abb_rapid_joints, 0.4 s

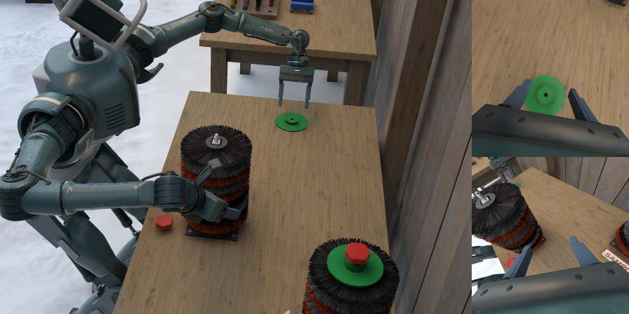R joints 124 67 -118 91 -38 65 -57, 506 -275 995, 25 70 -67, 94 -34 -1, 74. L joints 96 70 -107 65 -48 78 -88, 495 443 828, 13 -56 -82, -97 -23 1, 74. Torso joints 262. Base. Camera 849 -1239 1932, -24 75 -62, 94 33 3
T_ROB_R: MoveAbsJ [124.4,67.3,-117.7,90.5,-38.4,64.7,-56.9], vmax, fine, tool0;
T_ROB_R: g_MoveTo 74.1;
T_ROB_L: MoveAbsJ [95.9,69.7,-106.7,65.2,-47.6,78.3,-88.2], vmax, fine, tool0;
T_ROB_L: g_MoveTo 74.0;
Set_torso [262.3];
Set_base [0.0,0.0,0.0];

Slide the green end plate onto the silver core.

T_ROB_L: MoveAbsJ [95.3,69.6,-106.7,64.3,-47.9,77.7,-89.0], vmax, fine, tool0;
Set_base [-0.1,-0.2,0.0];
